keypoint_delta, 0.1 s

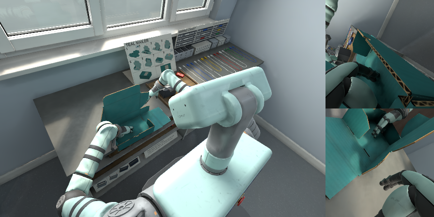R 28 775 746, -10 99 14, -79 0 -61, 81, tips 13 -11 103, 18 89 104, 3 89 105. L -108 804 480, -16 96 23, -80 1 -61, 81, tips 13 10 102, 18 -88 104, 4 -89 105. Base. Camera 1537, 11 75 66, 99 -14 0

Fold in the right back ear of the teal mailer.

R499501501t500500500i500500500m500500500 L499510501500500497500501497t503496501i501499500m501497499 B500500500
